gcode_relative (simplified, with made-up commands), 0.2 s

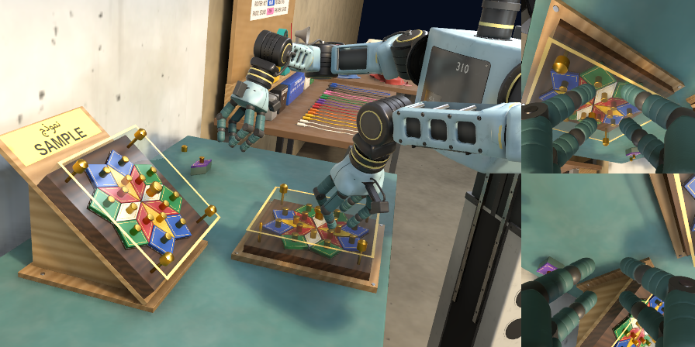R 501 -193 170, 36 22 -91, -50 86 1, 21, tips 19 -19 131, 19 18 131, -19 19 131, -19 -19 131. L 361 107 137, 3 -42 -91, 100 9 -1, 22, tips 19 19 131, 19 -19 131, -19 -18 131, -19 19 131. Base. Camera 728 890 522, -25 -90 -36, -97 22 10

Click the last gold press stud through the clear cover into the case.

T1 G91 G1 X-1.0 Y0.2 Z0.6 A0.0 B0.0 C0.0 S21.4
T2 G91 G1 X-0.9 Y0.2 Z0.4 A0.0 B0.0 C0.0 S21.7
M100 (base) 14.7 -5.8 1.8
